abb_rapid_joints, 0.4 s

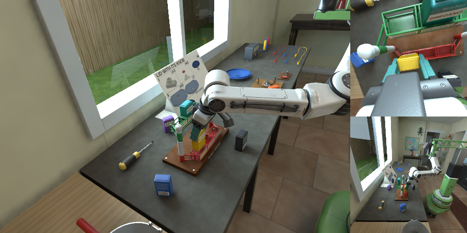R joints -97 68 76 67 -73 -76 26, 691 515 139, 34 5 -94, 14 -99 0, 53. Torso joints 460. Base. Camera 302 997 622, 61 -58 -54, -73 -67 -10
MoveAbsJ [-96.8,68.5,75.7,67.3,-73.2,-76.2,25.8], vmax, fine, tool0;
g_MoveTo 53.5;
Set_torso [460.1];
Set_base [0.0,0.0,0.0];

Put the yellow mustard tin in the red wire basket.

MoveAbsJ [-96.7,68.0,75.8,67.0,-72.9,-75.7,26.0], vmax, fine, tool0;
g_MoveTo 43.5;
Set_base [0.1,-0.1,0.0];
